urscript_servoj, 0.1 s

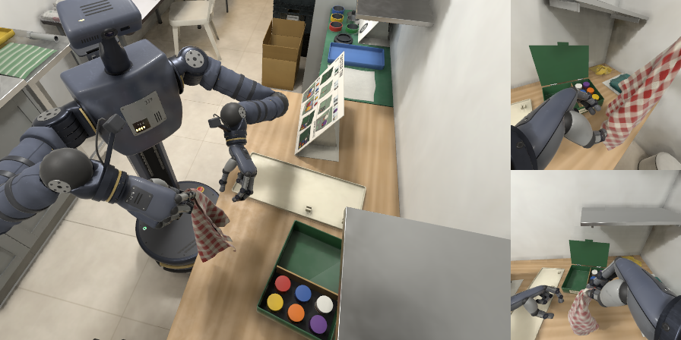R joints 104 48 -68 98 98 -69 55, 546 -101 474, -9 57 -82, 98 21 4, 0, tips 16 40 125, 25 49 125, 6 47 126, -10 43 56, -22 42 51. L joints 55 39 -46 130 44 -79 97, 498 36 292, 12 -69 -71, -98 -17 0, 36, tips 15 -21 125, 24 -73 125, 7 -72 125, -10 -40 66, -21 -39 60. Torso joints 701. Base. Camera 874 -206 1002, -44 40 -81, 67 74 0
servoj([1.8084, 0.8295, -1.1930, 1.7088, 1.7172, -1.2048, 0.9634]) # right
rq_move(255) # right
set_thumb([0.016, 0.040, 0.125]) # right
set_index([0.025, 0.049, 0.125]) # right
set_middle([0.006, 0.047, 0.126]) # right
set_ring([-0.010, 0.043, 0.056]) # right
set_little([-0.022, 0.042, 0.051]) # right
servoj([0.9685, 0.6762, -0.8114, 2.2721, 0.7669, -1.3723, 1.6948]) # left
rq_move(159) # left
set_thumb([0.015, -0.021, 0.125]) # left
set_index([0.024, -0.073, 0.125]) # left
set_middle([0.007, -0.072, 0.125]) # left
set_ring([-0.010, -0.040, 0.066]) # left
set_little([-0.021, -0.039, 0.060]) # left
set_torso([0.701])
set_base([0.000, 0.000, 0.0000])

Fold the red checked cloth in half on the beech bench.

servoj([1.8094, 0.8285, -1.1931, 1.7097, 1.7165, -1.2051, 0.9654]) # right
rq_move(254) # right
set_thumb([0.017, 0.064, 0.115]) # right
set_index([0.020, 0.038, 0.121]) # right
set_middle([0.005, 0.036, 0.119]) # right
set_little([-0.021, 0.042, 0.051]) # right
servoj([0.9112, 0.7487, -0.7779, 2.2995, 0.7808, -1.3106, 1.6739]) # left
rq_move(158) # left
set_index([0.024, -0.073, 0.126]) # left
set_middle([0.006, -0.072, 0.125]) # left
set_little([-0.021, -0.039, 0.059]) # left
set_base([0.000, 0.000, 0.0006])
